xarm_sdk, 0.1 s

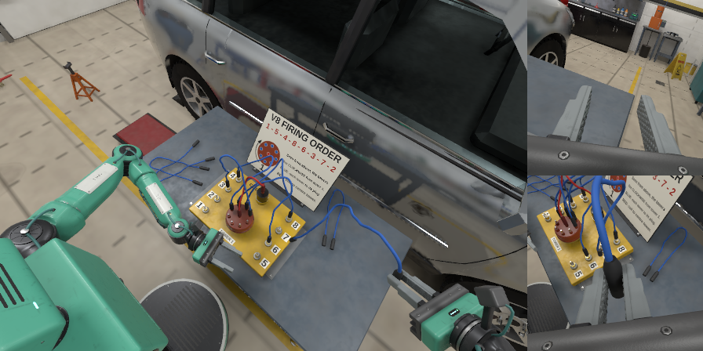R 558 -462 518, 35 68 -64, 91 -42 5, 15. L 401 -134 227, 24 -97 -3, -97 -24 10, 46. Base. Camera 305 -279 1023, 43 30 -85, 64 -76 6
right.set_servo_cartesian([558.5, -461.9, 517.5, 175.4, -50.0, 68.7])
right.set_gripper_position(118)
left.set_servo_cartesian([400.7, -133.7, 227.4, 106.9, -83.9, -3.0])
left.set_gripper_position(359)
base.move(0.0, 0.0, 0.0)

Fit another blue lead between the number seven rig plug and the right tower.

right.set_servo_cartesian([544.1, -446.2, 519.9, 174.4, -53.6, 76.7])
right.set_gripper_position(0)
left.set_servo_cartesian([406.1, -177.0, 230.5, 156.3, -81.4, -46.0])
